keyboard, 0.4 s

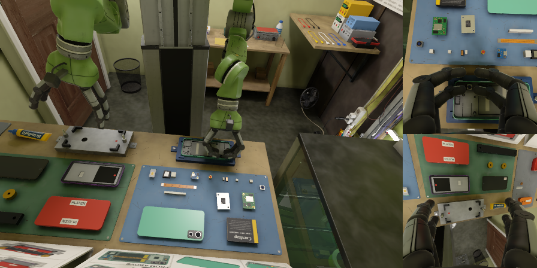R -290 348 405, -32 94 -10, -95 -31 5, 126, tips 18 -74 147, 18 74 147, -18 74 147, -18 -74 147. L 97 516 418, -3 88 -48, -100 0 6, 12, tips 18 14 131, 18 -14 131, -18 -15 131, -18 14 130. Base. Camera 550, 5 71 70, 100 -7 0

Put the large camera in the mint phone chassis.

L> d11 r8 s13 i4 e14 l5 z4 thumb 0 2 0 index 0 -2 0 middle 0 -2 0 ring 0 2 0
